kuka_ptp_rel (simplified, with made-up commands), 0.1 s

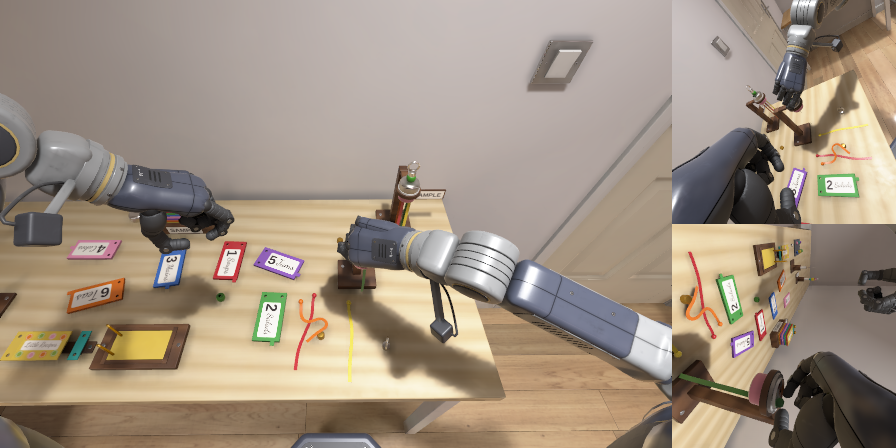R joints 58 60 -95 125 39 -48 -37, 458 -56 201, 76 1 -64, -1 100 0, 6, tips 18 32 106, 18 62 108, 7 43 74, -10 40 66, -21 39 60. L joints 64 70 -53 114 98 -96 -18, 382 197 296, 0 0 -100, -43 90 0, 11, tips 17 -29 106, 18 -65 108, 6 -43 75, -10 -40 66, -22 -39 59. Torso joints 559. Base. Head 0 49. Camera 111 0 657, 65 0 -76, 0 -100 0

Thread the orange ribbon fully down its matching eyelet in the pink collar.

R: PTP_REL {A1 -0.33, A2 1.34, A3 1.91, A4 1.40, A5 1.62, A6 -1.62, A7 0.79}
R: GRIP(6.2)
L: PTP_REL {A1 -0.59, A2 -1.62, A3 -1.59, A4 -0.15, A5 -1.44, A6 0.61, A7 -1.85}
L: GRIP(11.3)
